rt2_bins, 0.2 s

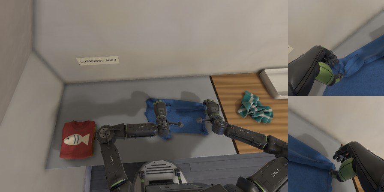R 528 -295 47, 39 -8 -92, 90 -19 40, 31, tips 15 24 124, 21 70 125, 4 69 125, -12 70 122, -28 72 109. L 532 8 61, 40 -3 -91, -91 5 -41, 30, tips 15 -24 124, 21 -69 126, 4 -69 125, -13 -70 122, -27 -72 109. Base. Camera 181 147 920, 46 -3 -89, -6 -100 0

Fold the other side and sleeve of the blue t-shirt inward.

0 116 130 139 130 144 130 173 128 128 128 128 128 128 128 128 128 128 128 128 128 128 128 113 130 140 129 143 132 175 128 128 128 128 128 128 128 128 128 128 128 128 128 128 128 128 128 128
